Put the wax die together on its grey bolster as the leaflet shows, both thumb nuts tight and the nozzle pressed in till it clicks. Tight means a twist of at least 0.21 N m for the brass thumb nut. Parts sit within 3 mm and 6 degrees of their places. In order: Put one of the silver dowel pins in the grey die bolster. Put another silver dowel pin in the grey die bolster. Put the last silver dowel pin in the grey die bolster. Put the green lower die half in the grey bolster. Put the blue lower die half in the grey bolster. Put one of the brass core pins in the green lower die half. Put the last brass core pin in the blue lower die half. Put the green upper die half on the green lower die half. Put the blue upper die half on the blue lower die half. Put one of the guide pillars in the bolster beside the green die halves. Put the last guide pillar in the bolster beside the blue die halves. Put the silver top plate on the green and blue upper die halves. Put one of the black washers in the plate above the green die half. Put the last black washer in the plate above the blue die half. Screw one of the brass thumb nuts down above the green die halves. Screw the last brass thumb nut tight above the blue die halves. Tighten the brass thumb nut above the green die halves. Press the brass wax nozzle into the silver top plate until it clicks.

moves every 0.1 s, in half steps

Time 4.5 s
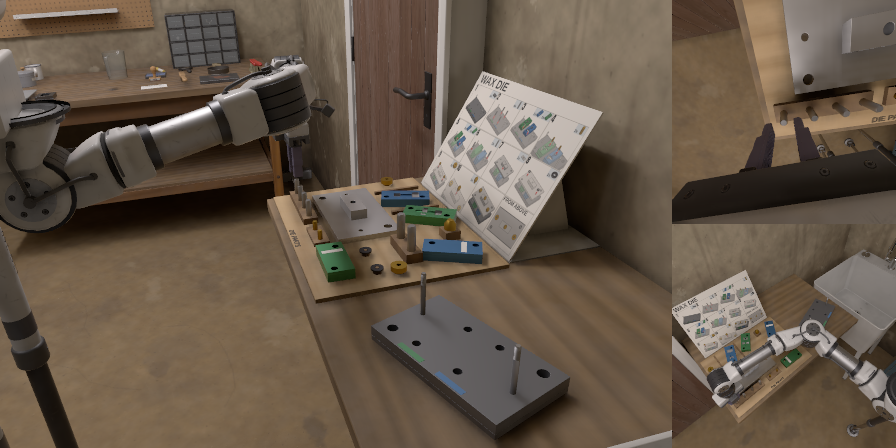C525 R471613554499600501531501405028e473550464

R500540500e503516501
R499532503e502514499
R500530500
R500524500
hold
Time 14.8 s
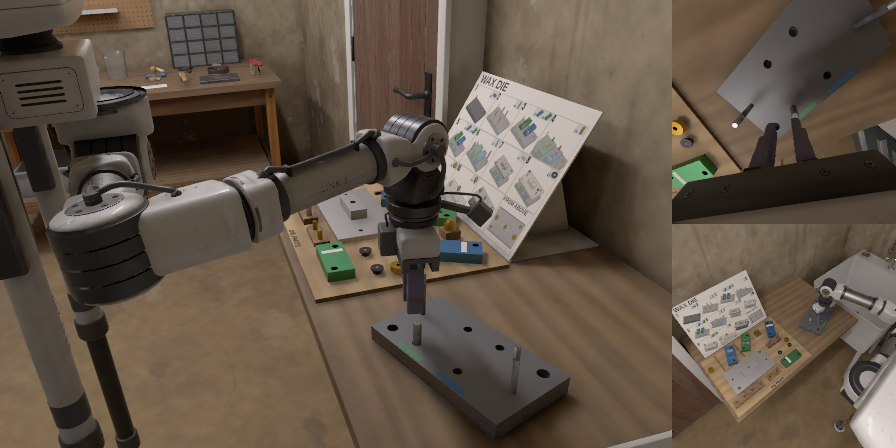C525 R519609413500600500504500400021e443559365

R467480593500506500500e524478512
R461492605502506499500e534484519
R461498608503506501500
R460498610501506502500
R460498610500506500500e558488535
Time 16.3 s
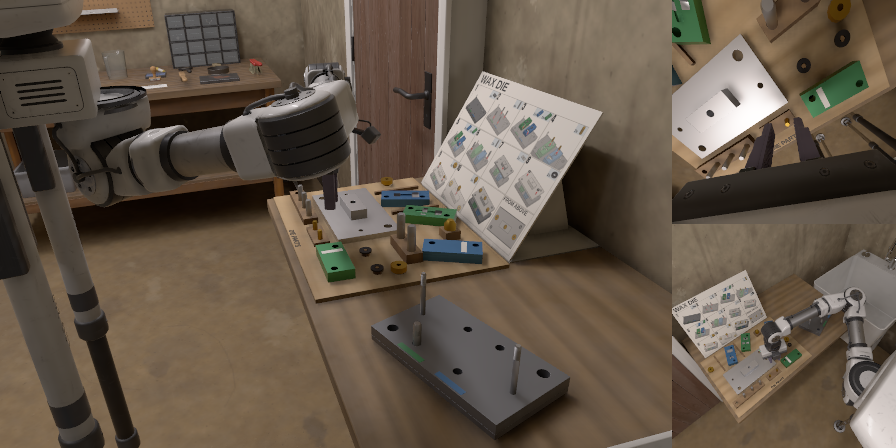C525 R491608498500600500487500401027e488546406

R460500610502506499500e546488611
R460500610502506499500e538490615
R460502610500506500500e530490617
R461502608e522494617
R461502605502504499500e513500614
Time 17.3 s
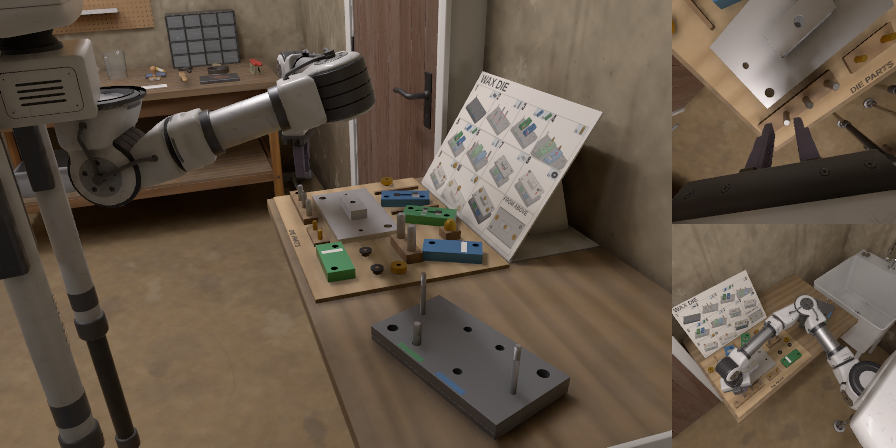C525 R475609544500600500479500402027e498544457

R499502503502500499500
hold
R500500500
R497506499
R490516498
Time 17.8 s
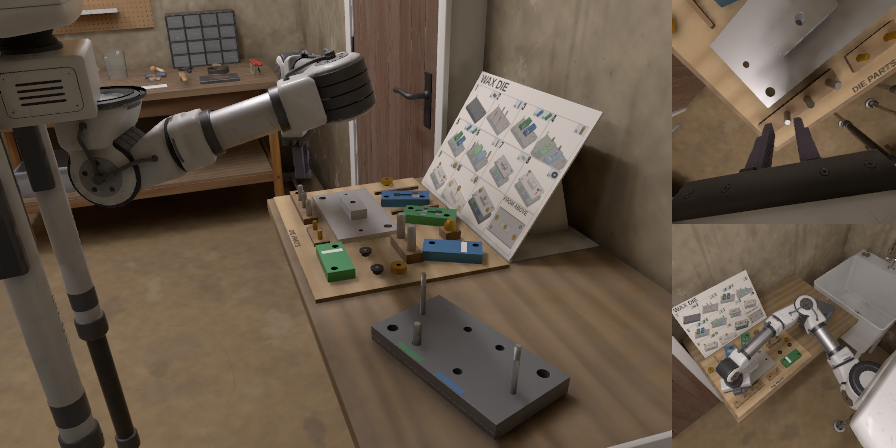C525 R475610543500600500479500402027e498544457

R487526496
R491528496
R495530498
R498530501
R500530500
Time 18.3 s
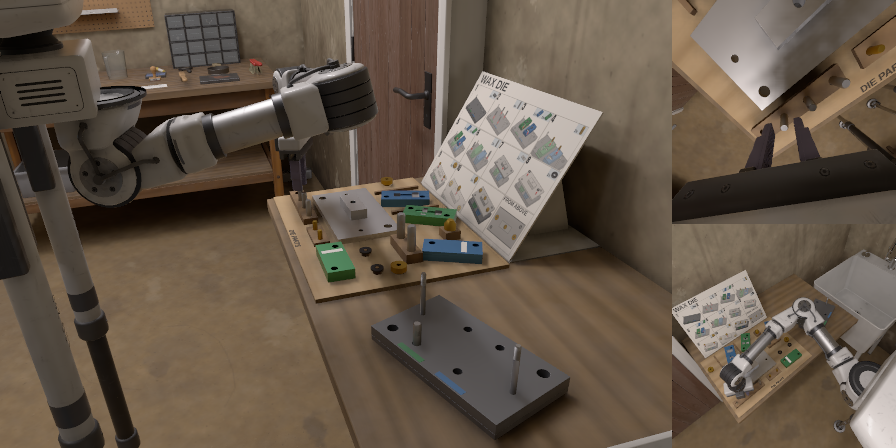C525 R473617543500600500479500402027e499548458

R500530500
R500524500
R500514500
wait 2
R500498500500500500472
hold
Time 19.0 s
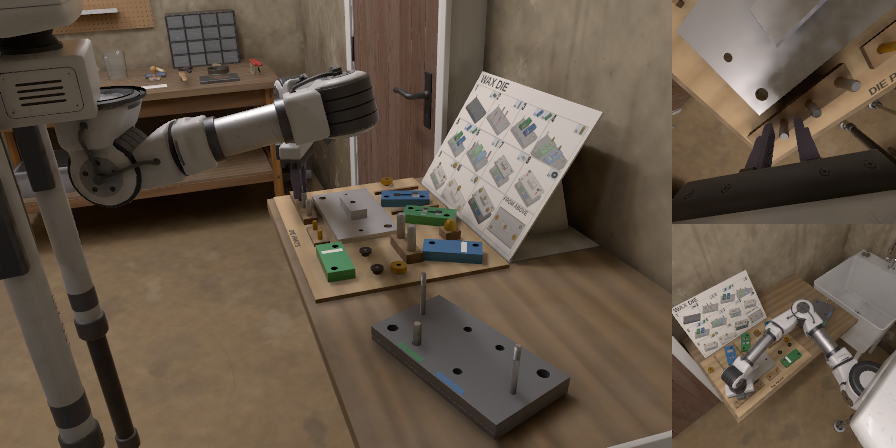C525 R473621543500600500479500402027e500550458

hold
hold
hold
hold
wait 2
R500486500e497486499
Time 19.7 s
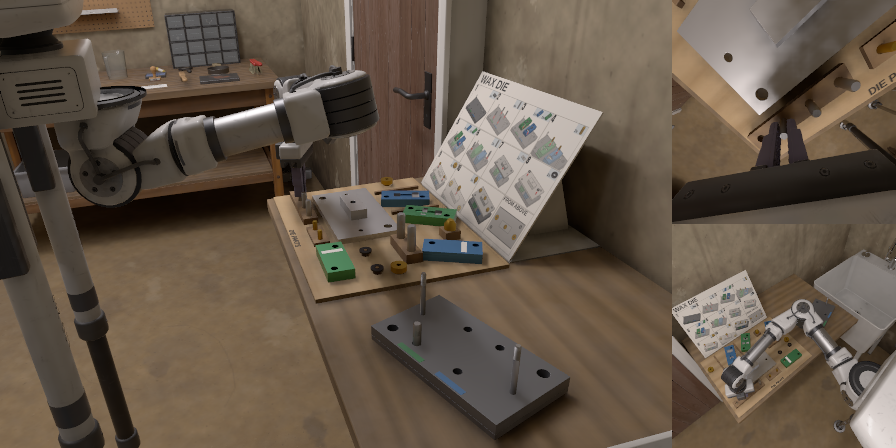C525 R473621543500600500479500402011e500550458

R500470500
R502454499
R504444494
R513434478
R524430459e493462447
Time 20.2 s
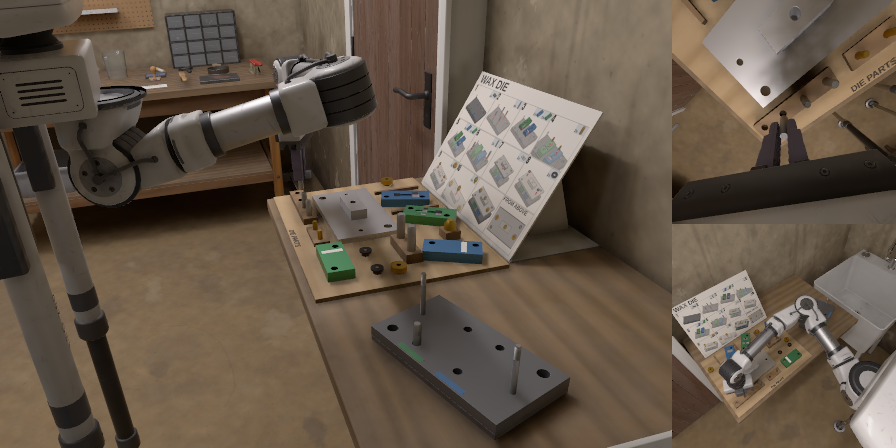C525 R474609541500600501479501402011e499544455

R538442434
R546458418
R551478407
R554488403e485502391
R556496398e478504390
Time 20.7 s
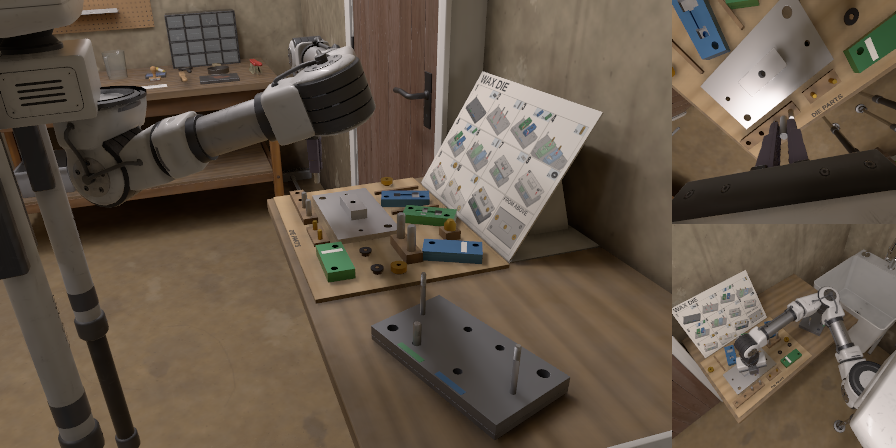C525 R485599520500600501479501402011e496541430

R556498398e472510393
R556500398e468516397
R558500398e462516403
R556500399e458516409
R556500399e455516415
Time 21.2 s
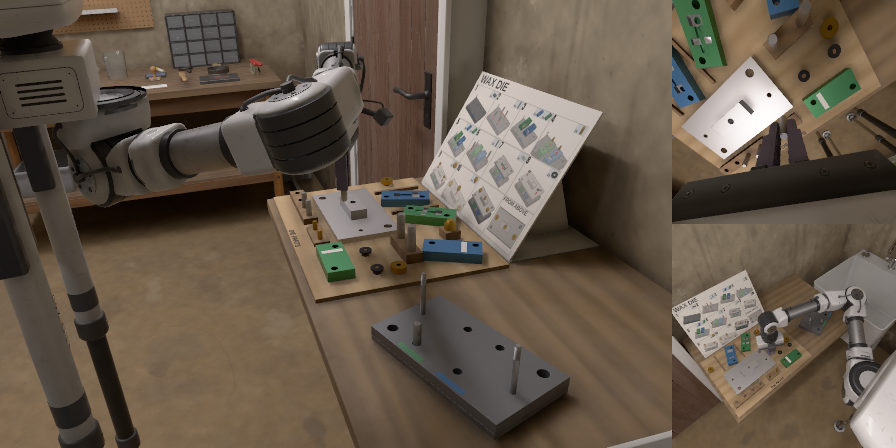C525 R499599493500600501479501402011e486545404

R556500398e452518419
R556500398e450514429
R556500398
R557500397
R556500398
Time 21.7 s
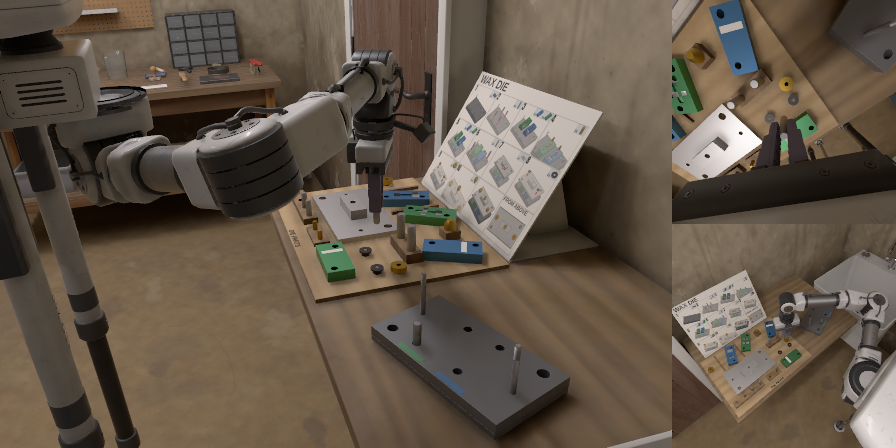C525 R513599466500600501479501402011e473550386

R556500399e459510458
R556500399e462506465
R556500399e468508472
R556502399e472512476
R555504400e477506482
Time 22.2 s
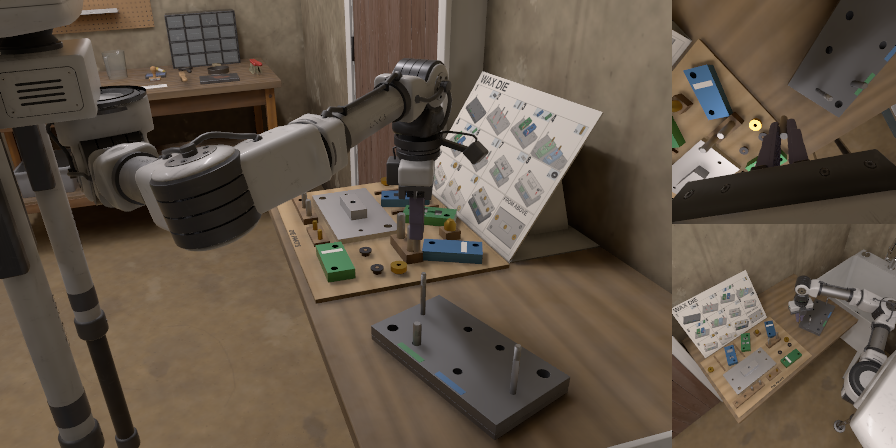C525 R527599440500600501479501402011e464553377

R553510401e481508485
R550516405e487514488
R548530413e494520492
R541542425498500501500e497524495
R526544451e498520496
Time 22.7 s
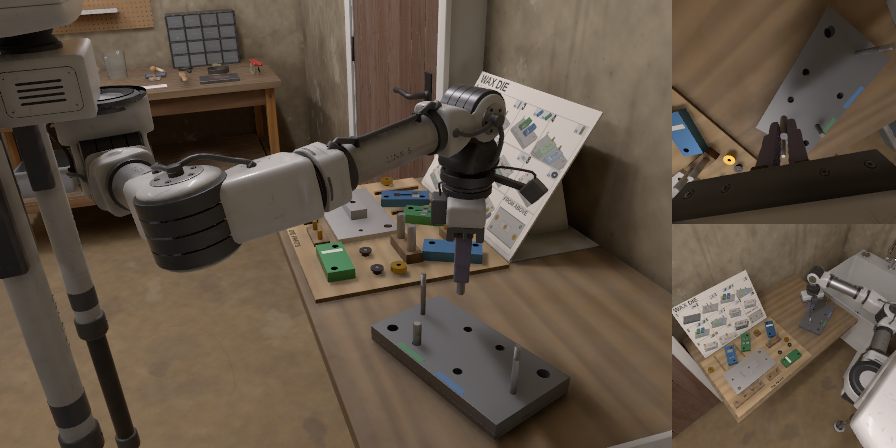C525 R539605416500600501479501402011e460557374

R513538478
R505522493
R502508499
hold
hold
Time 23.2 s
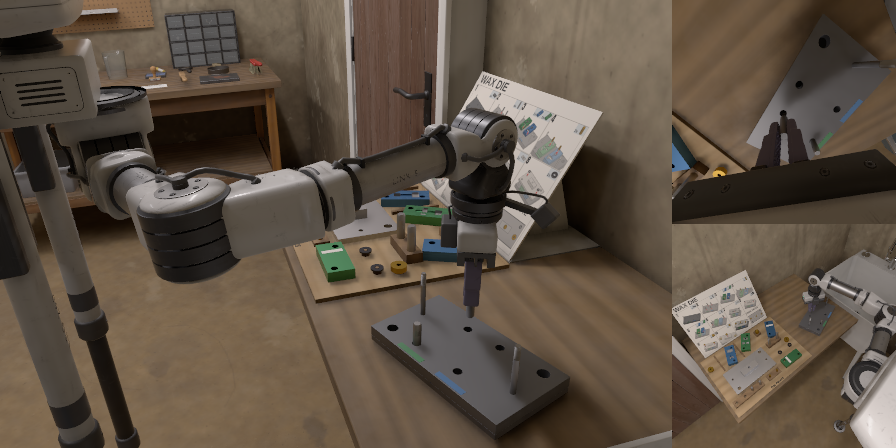C525 R541610413500600500479500402011e460560374

R499518503501500497500
R497538504500500496500
R498542501
R498532501
R500526500
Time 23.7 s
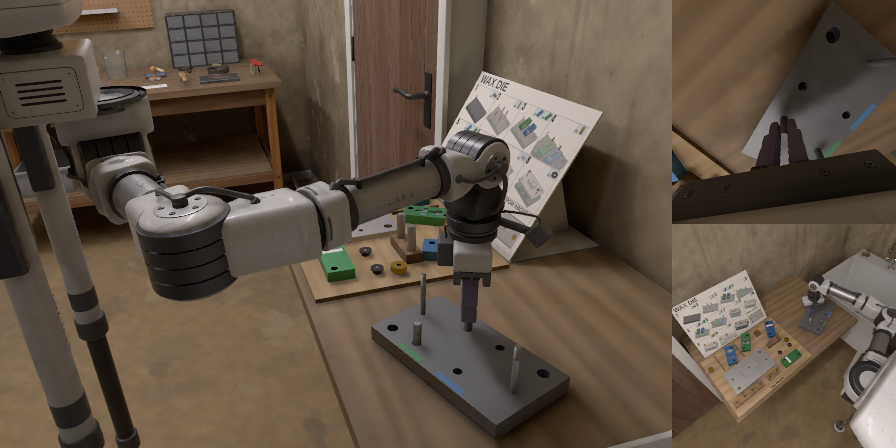C525 R540617413502600500479500402011e459564373

R500524500
R500514500
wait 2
R500504500500500500515
R500504500500500500511
hold
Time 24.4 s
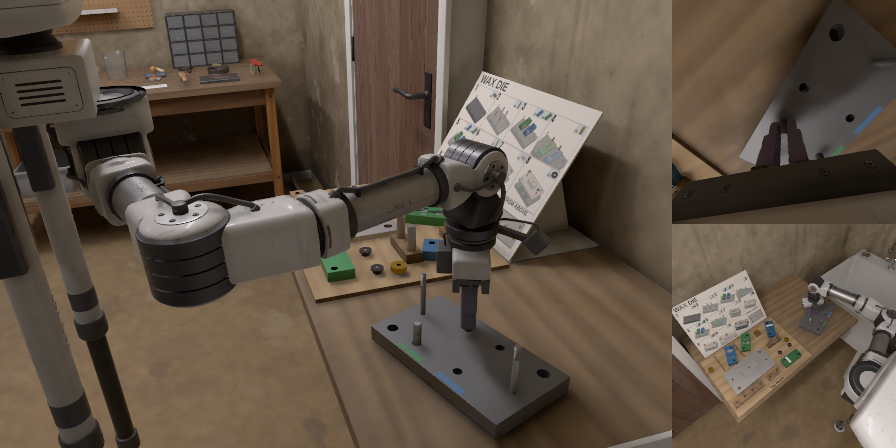C525 R540620413502600500479501402011e459566373

hold
hold
hold
R500492500
R500478500e504482503
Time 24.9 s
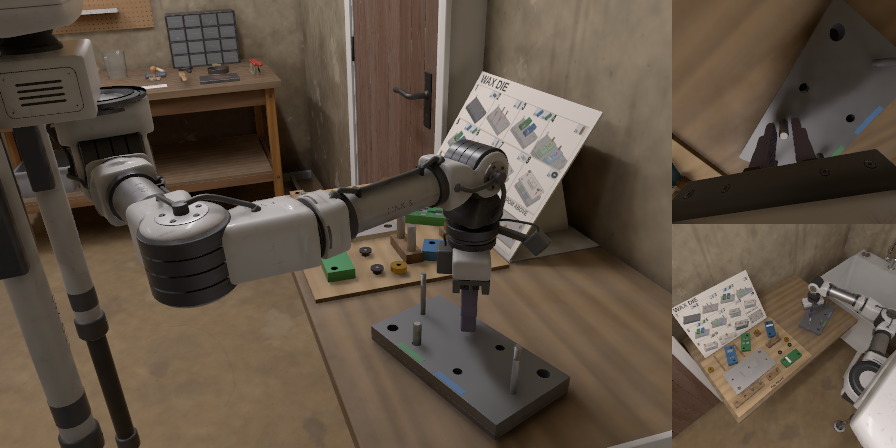C525 R540620413502600500479501402022e459566373

R501464502e501472502
R501452502
R494442510
R486432525
R474436549501500502506
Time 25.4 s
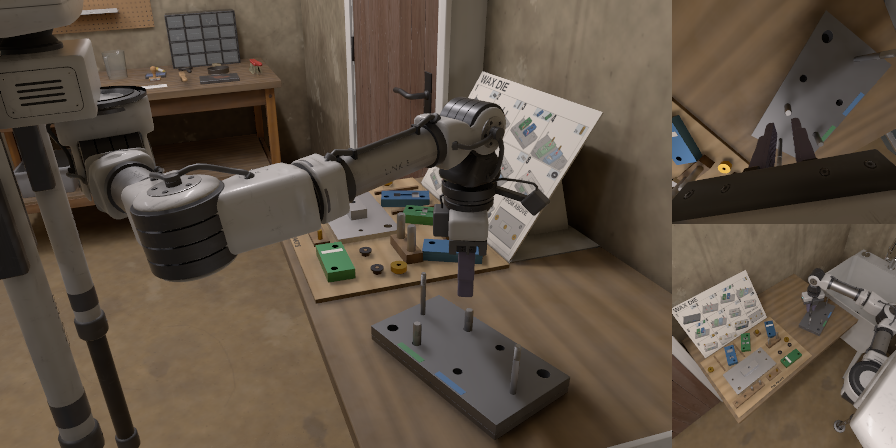C525 R539605417502600500479501402022e459559373

R460450572e506472508
R450470586e506476508
R444482593e514480513
R443492599e519490515
R442496602e527490522
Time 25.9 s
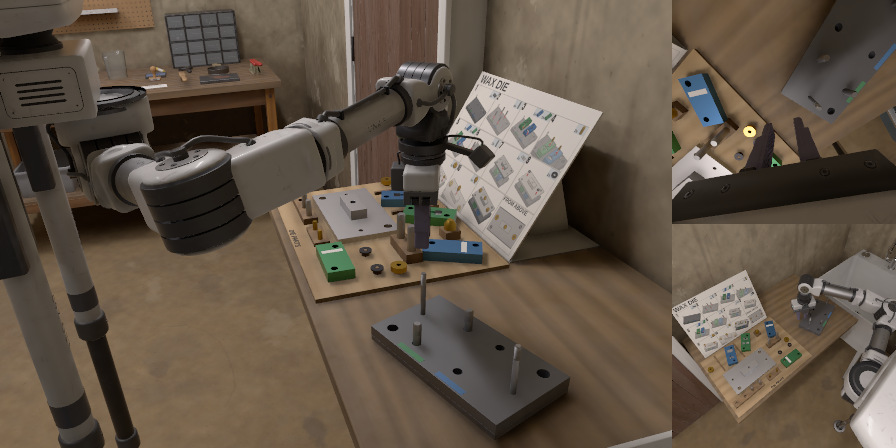C525 R526599440502600500479500402028e462553376

R442500602e528486524
R442500602
R442500602
R442500602e544488543
R442500602e546482551
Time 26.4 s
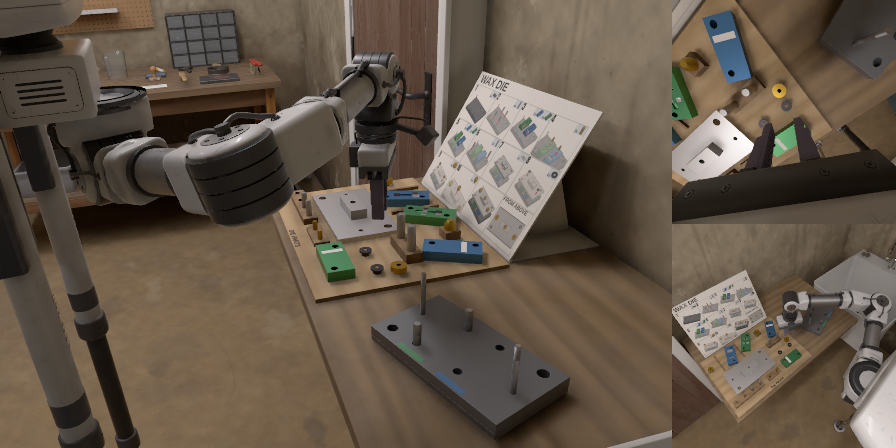C525 R511599467501600500479500402028e472550384

R444500601e549480560
R442502602e550486562
R442500602e551484573
R442500602e550484580
R442500602e546482586
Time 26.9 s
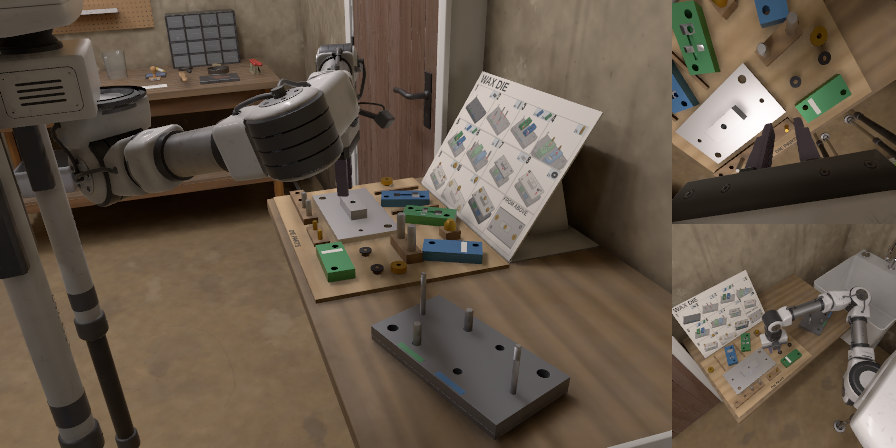C525 R497599494501600500479500402028e485545402

R441502600e543484593
R442502602e538484597
R444504601e534488602
R446508597501500502500e528492603
R448516592e522500601
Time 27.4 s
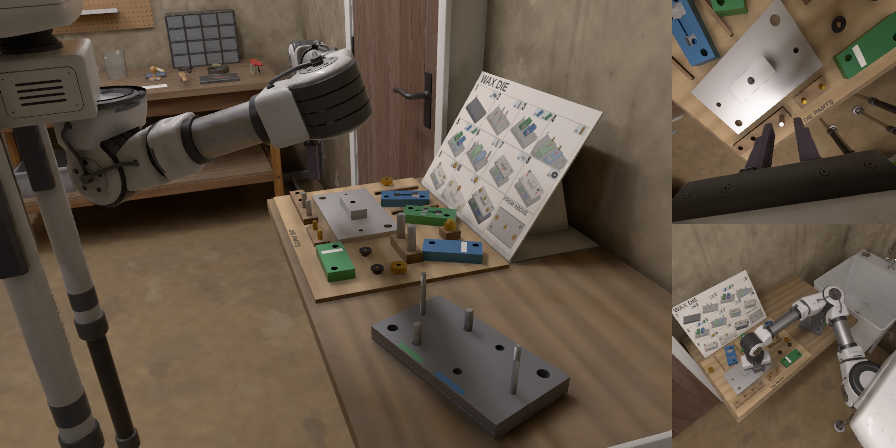C525 R483601520500600500479500402028e495541428

R450526586e516504597
R460534567e510508578
R476536541
R489528517
R496516505
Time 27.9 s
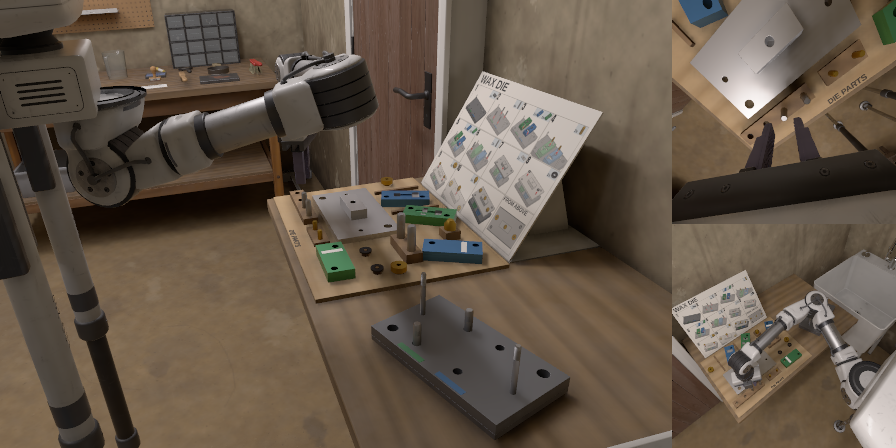C525 R476609532500600500479500402028e498543445

hold
hold
hold
R502522499
R502542499
R500548500
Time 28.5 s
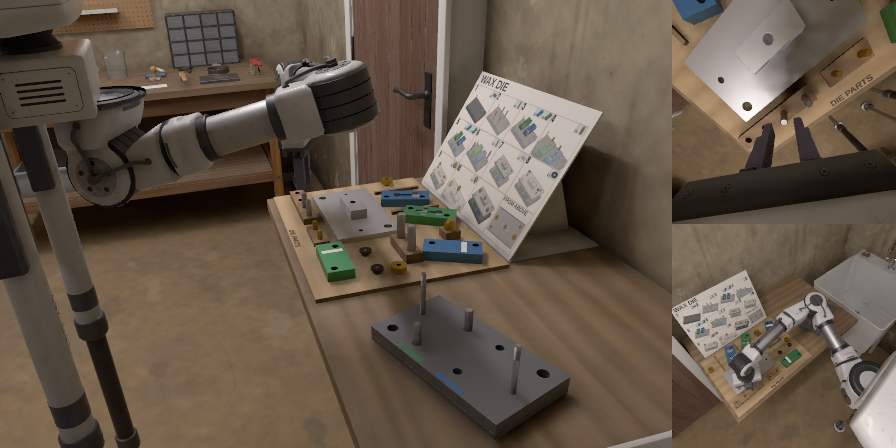C525 R476613532500600500479500402028e499546446

R500538500
R500532500
R500528500
R500518500
Re500498500
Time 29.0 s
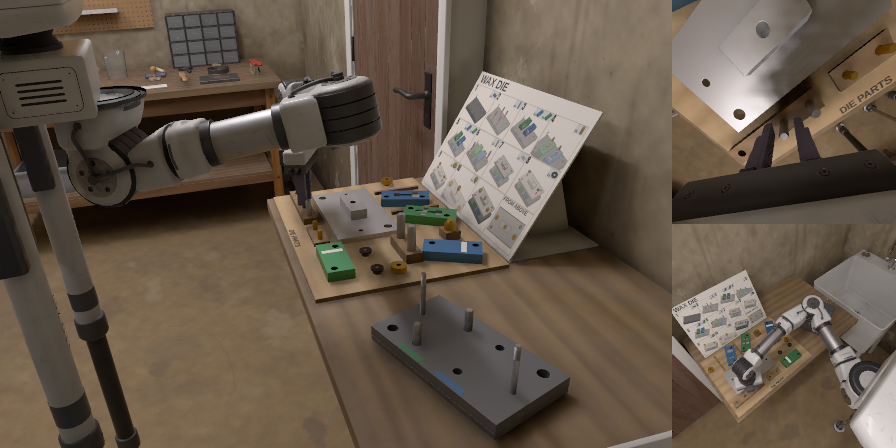C525 R476621532500600500479500402028e500550446

hold
R500500500500500500472
hold
hold
hold
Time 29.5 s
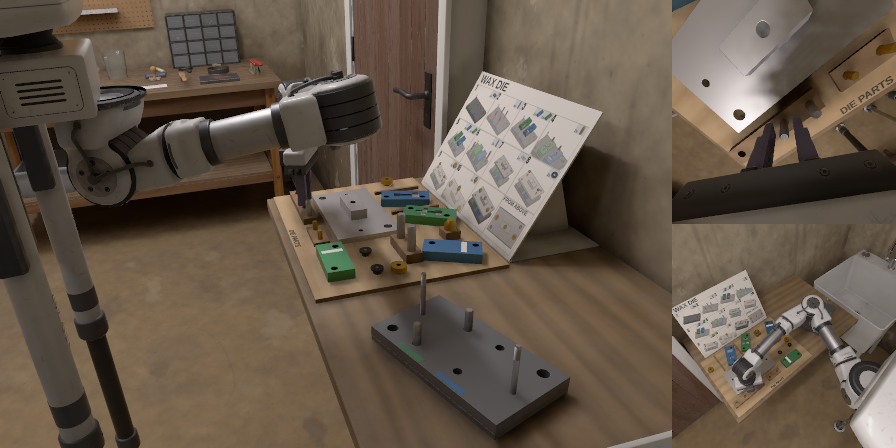C525 R476621532500600500479500402018e500550446

hold
hold
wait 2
R500486500
R500470500
R502454499
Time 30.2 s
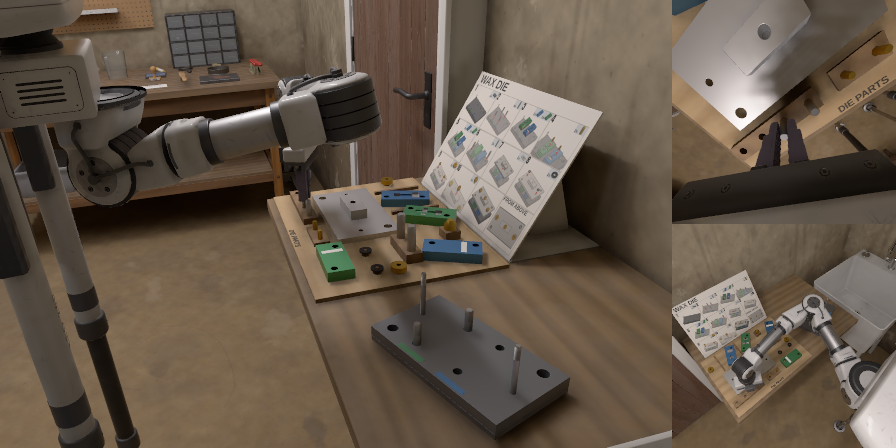C525 R476618532500600500479500402011e500548446

R504444494e493470486
R516436474e490466463
R529436451e488470437
R542448429e486484415
R551466416e481494402
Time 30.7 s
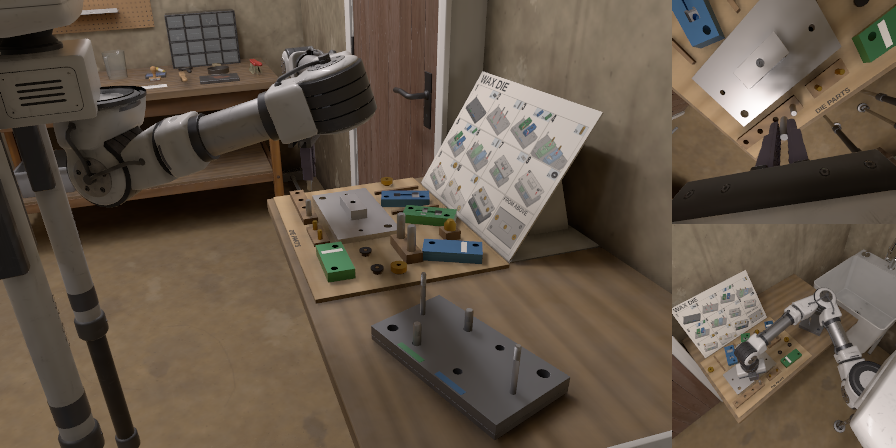C525 R481603523500600501479501402011e497542434

R556484407e477504397
R558494403e471510396
R559498400e466514398
R559498400e461514406
R559500400e456514410
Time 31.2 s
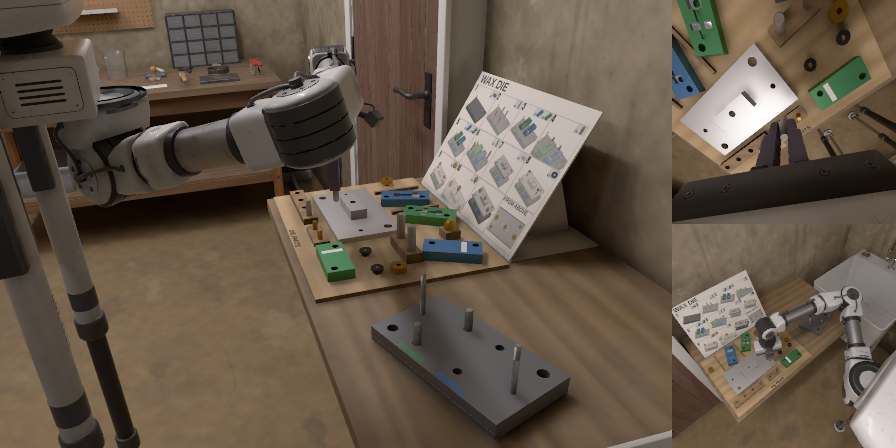C525 R496601497500600501479501402011e488544408

R559500400e454514418
R559500400e452516423
R559500400e452516432
R559500400e453516439
R560500402e455514447
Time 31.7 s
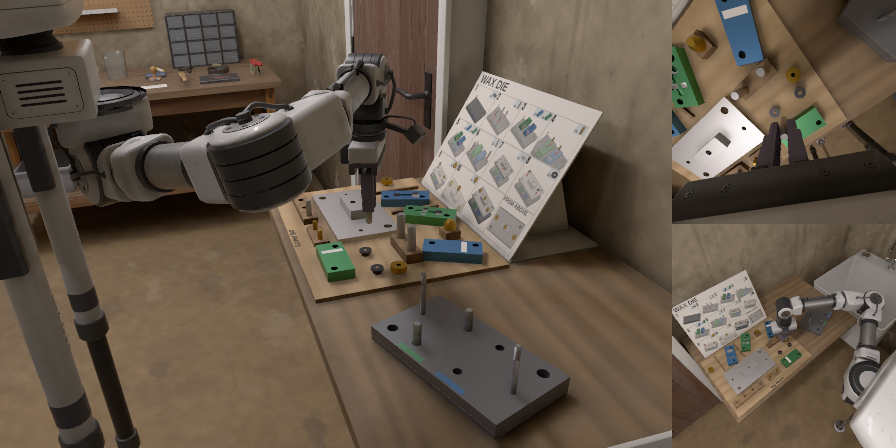C525 R510601471500600501479501402011e475549388

R560500402e458514454
R559500400e459510458
R559500400
R559500400
R559500400
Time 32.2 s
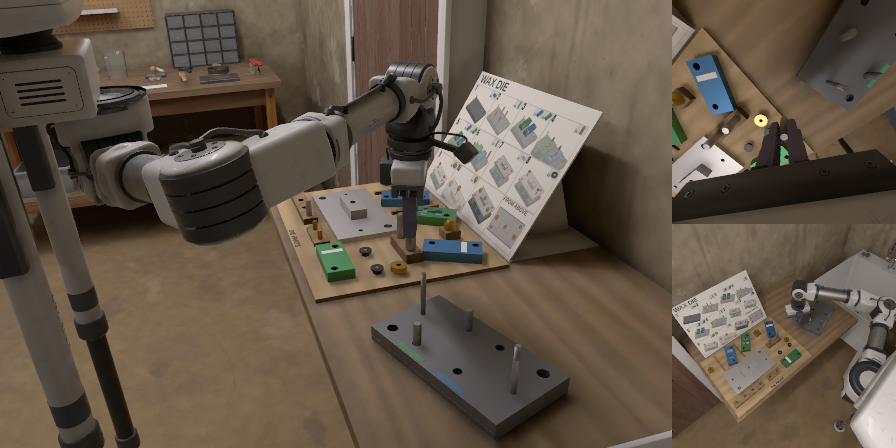C525 R525601445500600501479501402011e465553378

R559500400e477504482
R559502400e482500487
R558502403e489502492
R557506406e495508496
R556512407e502510499
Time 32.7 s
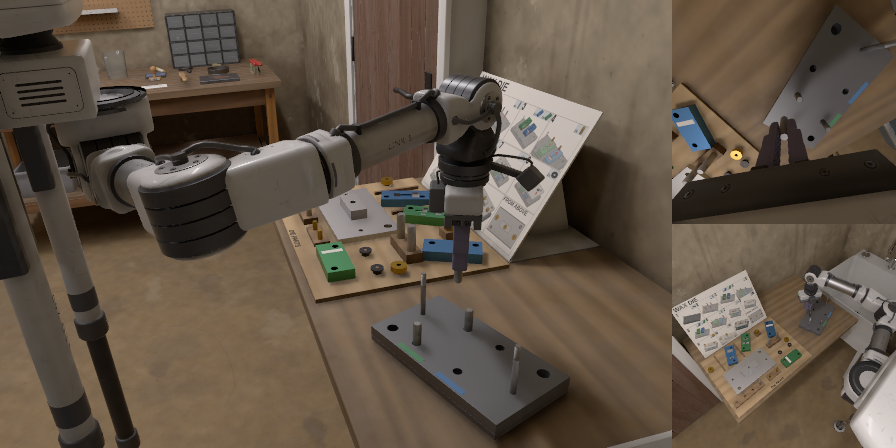C525 R540602419500600501479501402011e462554375

R554522412e505514502
R548532422e512518505
R532538448e508520503
R516534474
R505522493
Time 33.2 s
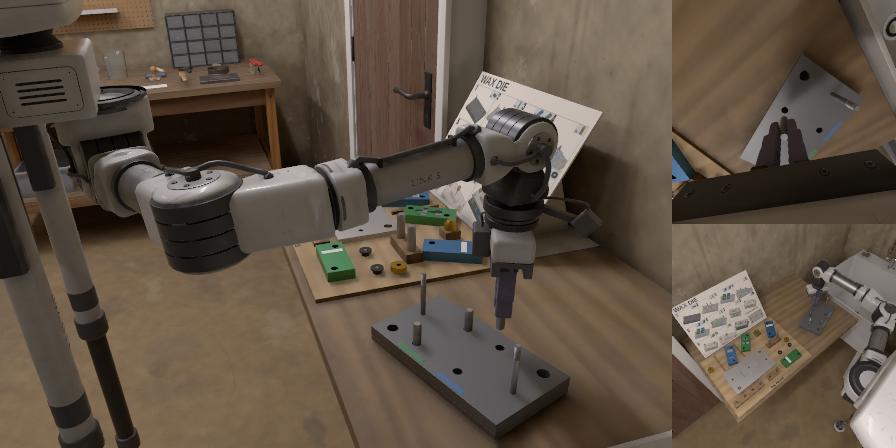C525 R549609402501600501479501402011e463559376

hold
hold
hold
hold
R502518499
R502538499
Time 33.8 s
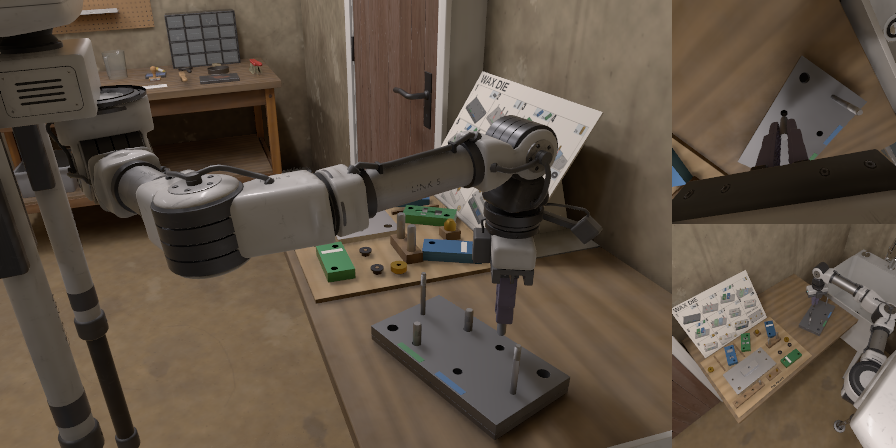C525 R549611402501600500479501402011e463560376

R502542499
R500532500
R500524500
R500524500
R500516500
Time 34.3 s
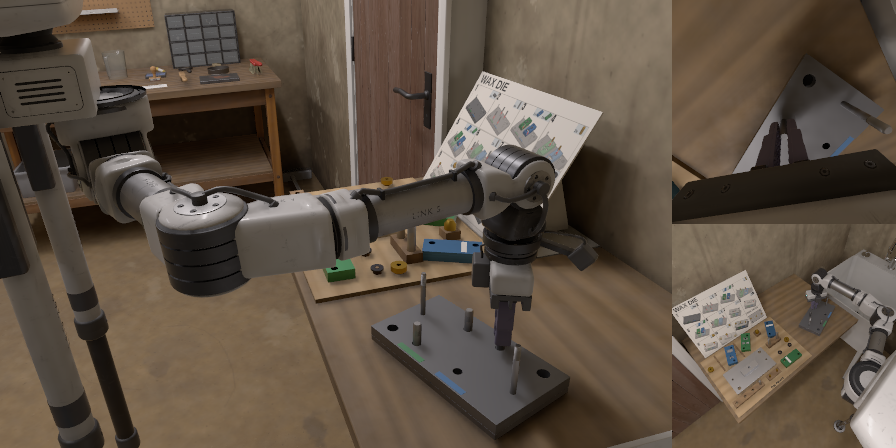C525 R549620402501600501479501402011e463565375

hold
hold
R500504500500500500514
R500504500500500500511
hold
hold
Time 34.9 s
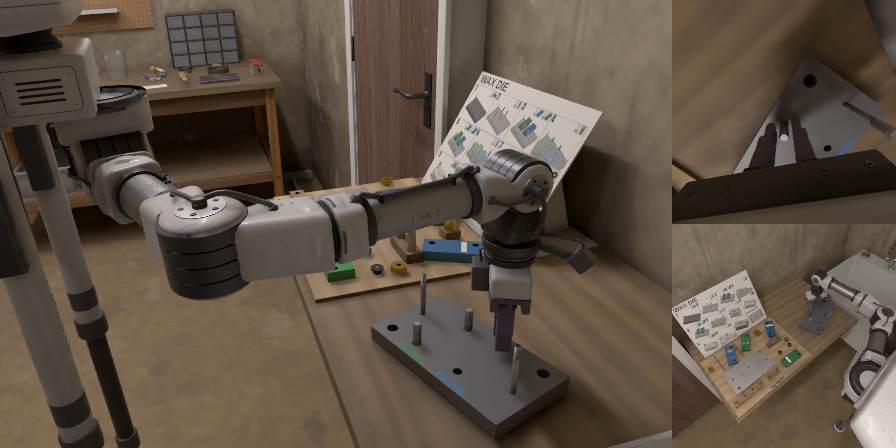C525 R549621402501600500479501402025e463566375

hold
hold
R500492500e497488499
R500478500
R500462500
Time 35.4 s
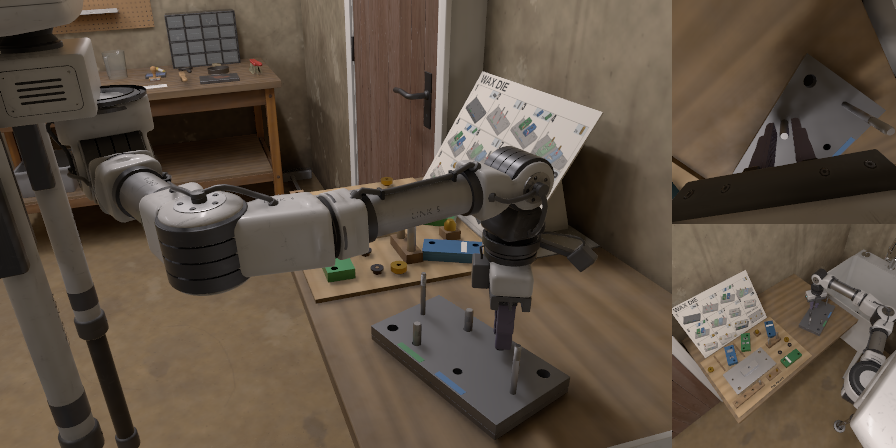C525 R549619402501600500479501402022e463564375

R500452500
R494442510
R482430527e499462503
R468434552500500500506e490462498
R456450572e493470499
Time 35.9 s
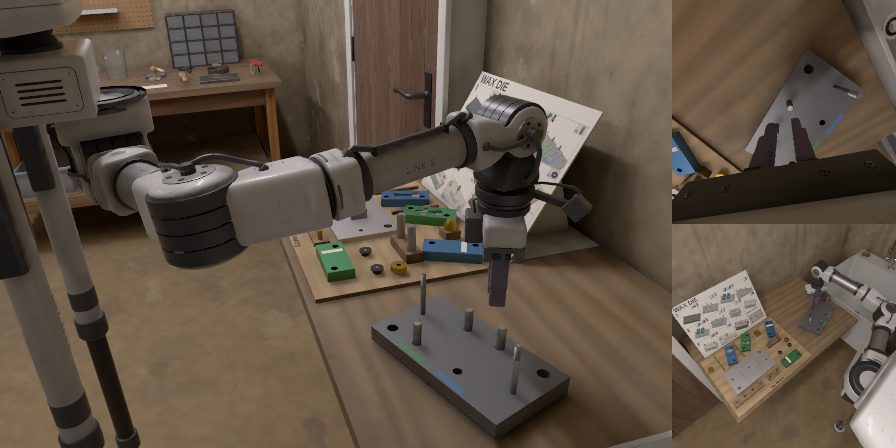C525 R546604407501600500479501402022e462556375

R446470588e492482497
R441484595e498488501
R438492599e502490504
R437498602e508492507
R437500602e515492512
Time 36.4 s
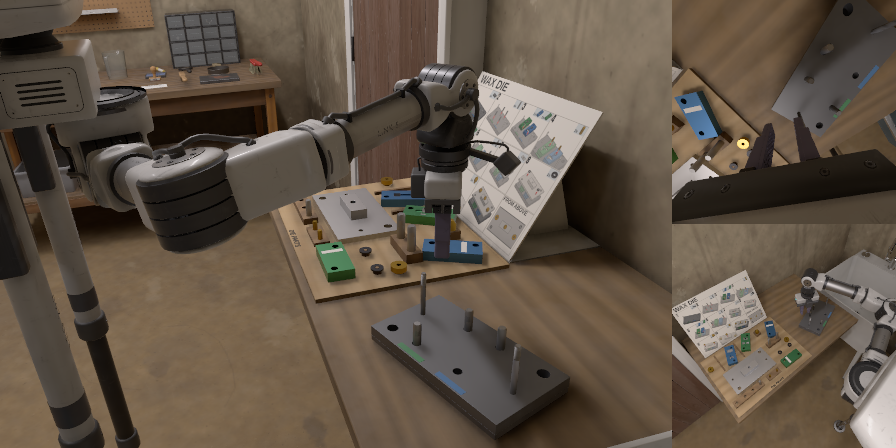C525 R532599432501600500479500402028e462552376

R437500602e520490517
R437500602e528492524
R436500602e532492528
R437500602e535486534
R437502602e541488540
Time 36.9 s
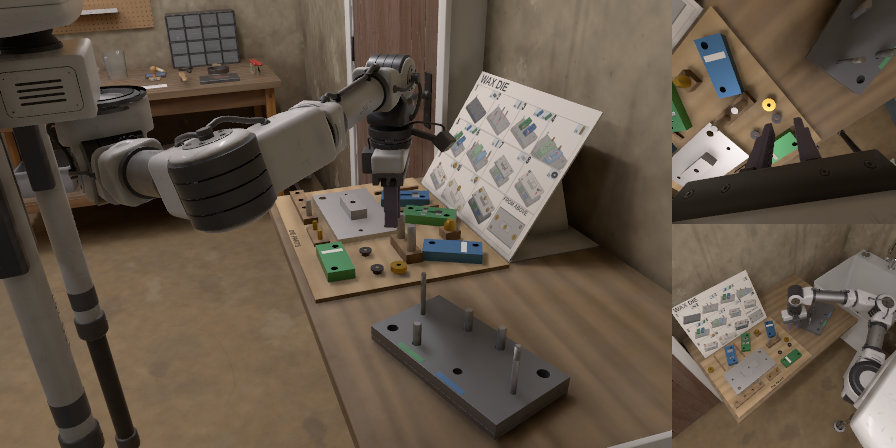C525 R517599456501600500479500402028e469549382

R437500602e545486549
R437500602e548486554
R436500600e548482563
R436500600e549482569
R437500602e549480578
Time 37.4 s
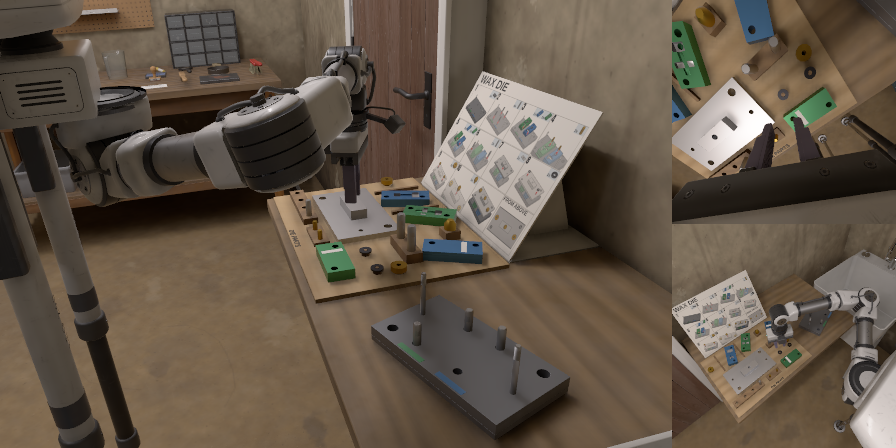C525 R500599485501600500479500402028e482545397

R437500602e546478586
R438504599e543484593
R439508596e539488594
R442516593e536494596
R445528586e530500595
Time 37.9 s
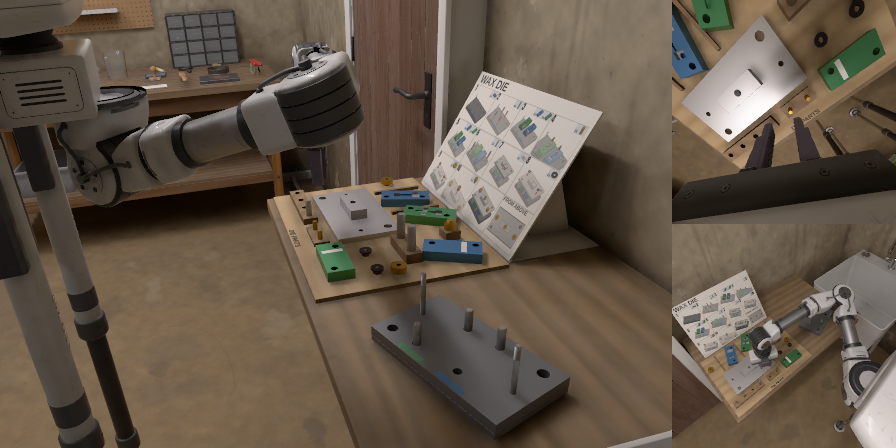C525 R485601511501600500479500402028e493540422

R457536569e522508579
R474538542e514512549
R489528517e507512519
R496514505e503506505
hold
